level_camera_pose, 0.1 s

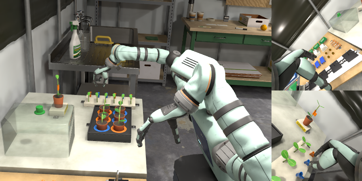R -145 612 1456, 0 100 0, -100 0 -2, 10, tips 13 23 105, 13 55 106, 5 37 62. L 89 426 669, 0 100 0, 99 0 13, 81, tips 13 10 103, 18 -89 104, 3 -90 105. Base. Camera 704, 3 40 92, 100 -7 0
R464653614500600500400500498010t500500500i500500500m500500500 L522607417500600500599500513081t500500500i500500500m500500500 B500500500

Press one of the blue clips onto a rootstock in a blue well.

R462656617500600500400500499010
